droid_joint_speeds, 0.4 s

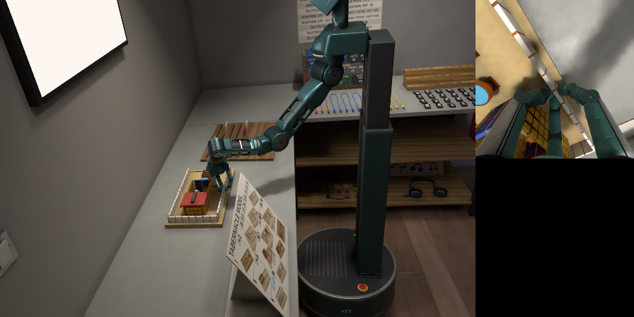R joints -34 42 64 -39 -106 -103, 530 226 48, -8 0 -100, -55 83 4, 2, tips 0 -7 152, 12 7 153, -6 4 151. Torso joints 635. Base. Camera 107 1624 992, 21 -85 -48, -98 -17 -11

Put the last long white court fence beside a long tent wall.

[0.00, 0.00, -0.06, 0.01, 0.05, 0.04, 0.98, 0.000, 0.000, 0.000, 0.000, 0.000, 0.000, 0.000, 0.000, 0.000, 0.000, 0.000, 0.000, 0.000]
